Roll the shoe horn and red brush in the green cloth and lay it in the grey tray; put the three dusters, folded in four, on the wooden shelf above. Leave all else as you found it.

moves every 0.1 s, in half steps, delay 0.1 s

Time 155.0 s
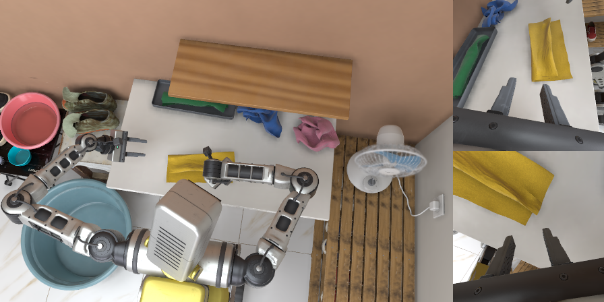C571 R496862351520597517573474563045e556803328 L419852375577563514487536408042e340798308

R499506501500508503500 L505506494483488506500
R499508501500508503500 L508508491482484508500
R500508503499510504500 L508510488478480510500
R500508503500512506500 L509512487476478511500
R499510501500512506500 L511512488476476511500
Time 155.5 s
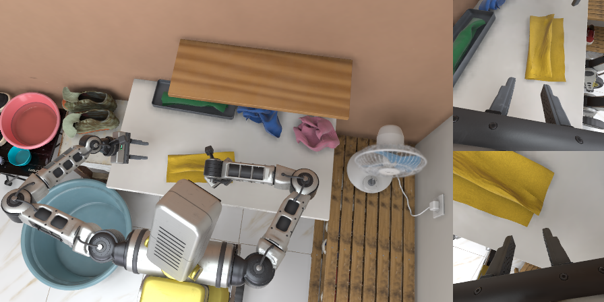C571 R496864351518597515578476558045e556804328 L420854373571569513497521402042e340797309

R499512501499512504500 L511512488476476511500e506486511
R499510501497512506500 L511512488476476511500e506482514
R499508501497512506500 L511512488479476511500
R500510503499510504500 L512514487479474511500
R499510501499510504500 L512514487479474511503e508498515
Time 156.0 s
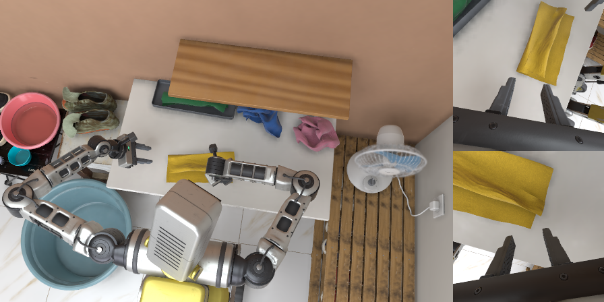C571 R495866352514598512585481549045e557807327 L423857369561579512518501402042e342794313

R499510501500512506500e501502499 L512514490479474511500e509498519
R499510501500512506500e503502497 L514514488479472511500
R500510503499512504500 L512514487481472512500
R500512503499512504500 L512516487481472512500
R499508501499512504500 L514514488482472511500
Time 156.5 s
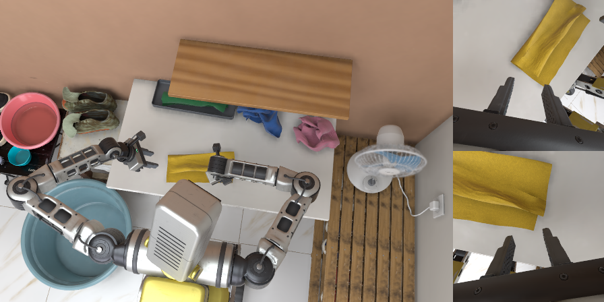C571 R495869352511599510591485540045e558808326 L426861366549587510543486411045e345792318

R499508501499512504500 L514514488484472512500
R499510501499512504500 L514516488485472513500e517502526
R500510503499512504500 L514516488485470513500
R499510501497512503500 L514516488486470512500
R499510501496512504500 L515516489486470512500
